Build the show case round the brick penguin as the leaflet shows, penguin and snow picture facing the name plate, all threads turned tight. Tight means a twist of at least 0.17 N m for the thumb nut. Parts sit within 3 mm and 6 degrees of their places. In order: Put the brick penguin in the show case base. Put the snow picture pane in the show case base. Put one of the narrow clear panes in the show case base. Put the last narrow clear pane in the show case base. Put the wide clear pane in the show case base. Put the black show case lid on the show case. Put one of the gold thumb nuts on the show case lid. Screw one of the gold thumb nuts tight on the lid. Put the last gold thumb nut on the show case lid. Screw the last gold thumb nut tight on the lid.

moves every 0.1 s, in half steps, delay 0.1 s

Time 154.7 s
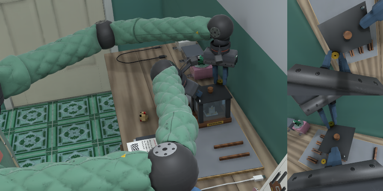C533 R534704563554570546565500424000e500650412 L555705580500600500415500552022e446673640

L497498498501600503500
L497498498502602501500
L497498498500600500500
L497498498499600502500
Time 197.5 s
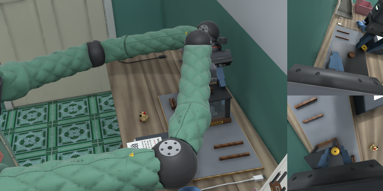C533 R533705554500600500400500495033e502664432 L556704571515564424402500481000e431698650

R499496497500414500500
R498496499500396500500
R497496498500396500500
R497496498500396500500
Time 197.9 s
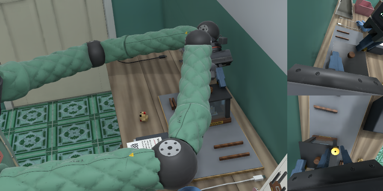C533 R533705554500600500421500439033e502664432 L556704571515564424402500481000e431698650

R499498497500394500500
R499498497500398500500
R498496499500398500500
R498496499502398501500
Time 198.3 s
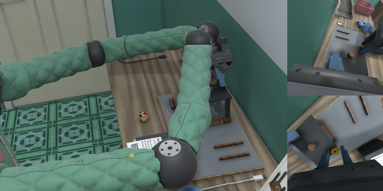C533 R533705554500600499488499401033e502664432 L556704571515564424402500481000e431698650

R499496497502398501500
R498498496501396498500
R497496498501394498500
R498496499500394500500
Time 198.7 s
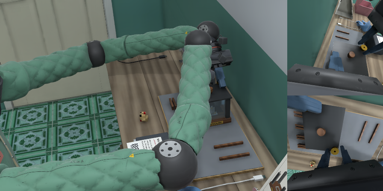C533 R533705554500600500553500415033e502664432 L556704571515564424402500481000e431698650

R499496497500396500500
R499498497500398500500
R499496497500396500500
R497496498500396500500
